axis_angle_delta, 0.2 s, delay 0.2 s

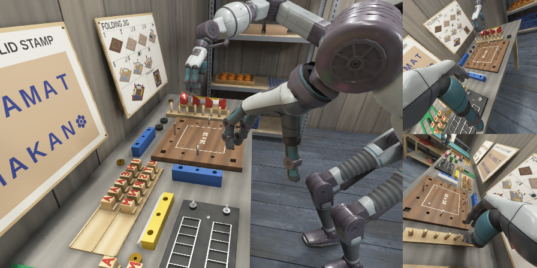R 761 -287 148, 4 5 -100, 63 77 6, 24, tips 21 35 153, 33 79 155, 9 80 155. L 712 337 215, 0 0 -100, -50 87 0, 119, tips 22 14 152, 30 -130 154, 6 -130 154. Camera 893 695 479, -14 -86 -50, -99 15 1

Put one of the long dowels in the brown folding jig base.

right position: 0.2 0.1 -4.5; rotation: 0.08 -0.17 0.98 3.8; gripper: 1.2; thumb: 0.1 0.9 -0.2; index: 0.0 -0.6 -0.1; middle: 0.0 -0.6 -0.2
left position: -0.1 0.1 -0.3; rotation: 0.26 0.95 0.20 0.3
